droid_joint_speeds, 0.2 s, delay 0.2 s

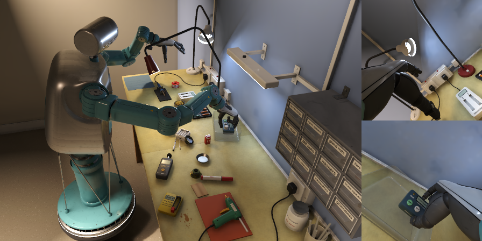R joints 93 30 -77 70 46 -73 61, 723 -226 62, 0 1 -100, 95 -31 0, 32, tips 15 15 124, 15 78 125, 6 45 63. L joints 71 45 -25 129 38 -99 44, 572 249 254, 39 0 -92, -92 0 -39, 96, tips 15 12 123, 21 -106 124, 4 -106 125. Torso joints 166. Camera 177 -1290 910, 22 79 -57, 96 -27 0

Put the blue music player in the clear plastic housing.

[-0.12, -0.02, -0.01, -0.06, -0.09, 0.12, 0.03, 0.83, 0.000, 0.000, 0.000, 0.000, 0.000, 0.000, 0.000, 0.000, 0.000, 0.00, 0.00, 0.00, 0.01, 0.00, -0.01, 0.00, 0.00, 0.000, 0.000, 0.000, 0.000, 0.000, 0.000, 0.000, 0.000, 0.000, 0.000]
